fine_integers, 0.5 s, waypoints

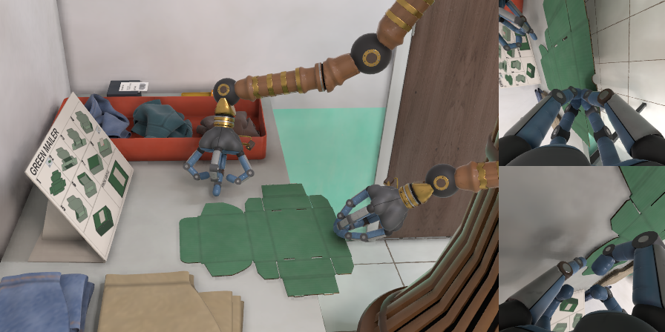R 740 -157 30, 14 56 -82, 16 80 58, 15, tips 0 0 179, 34 0 132, 0 34 132, -34 0 132. L 421 41 35, 77 -18 -61, -58 -59 -56, 0, tips 0 8 179, 10 -1 180, 0 -10 181, -9 -1 179. Base. Camera 780 1220 976, -8 -84 -53, -100 8 2
73961,-15740,2986,2995,29043,9188,1486,0,-33,17862,3406,8,13217,-14,3413,13208,-3433,-18,13195,42061,4107,3503,-22945,12732,-12319,0,0,778,17887,954,-92,17954,33,-1005,18054,-913,-123,17935,0,0,0

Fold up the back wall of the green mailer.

74620,-15656,1885,3012,28962,8818,1476,0,44,17860,3394,31,13179,-1,3386,13179,-3473,-19,13197,41998,4067,1270,-22936,12732,-12329,59,0,-2162,15731,-3238,39,14460,17,3412,14437,3258,24,14455,-5,12,2
